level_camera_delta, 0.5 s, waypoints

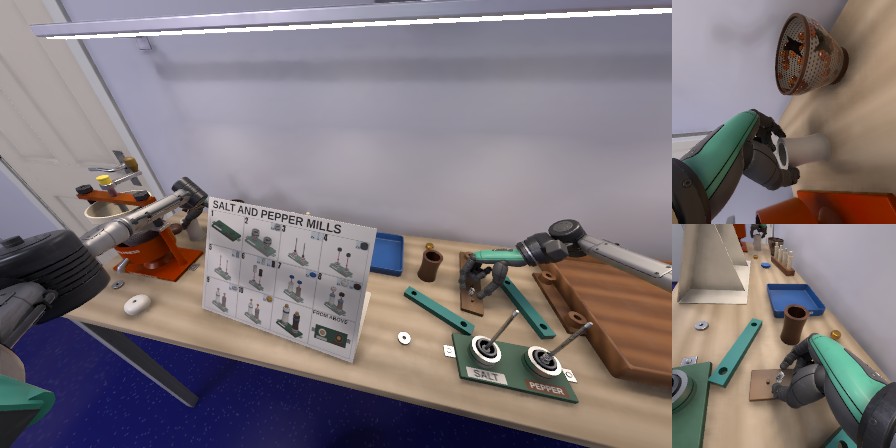R 337 480 353, -32 88 -34, -70 2 72, 13, tips 15 27 124, 15 67 126, 6 44 74, -10 40 66, -21 39 60. L -502 439 613, -64 77 -4, 5 -1 -100, 33, tips 15 -14 124, 15 -80 126, 6 -43 74, -10 -40 66, -22 -39 60. Base. Camera 510, -1 60 80, 100 2 0

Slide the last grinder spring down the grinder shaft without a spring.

R500500500500500500487t500509500i501489500m500500500r500500500l501500500 L500500500500500500481t501493499i500510499m500500499r500499499l500500499 B500500500
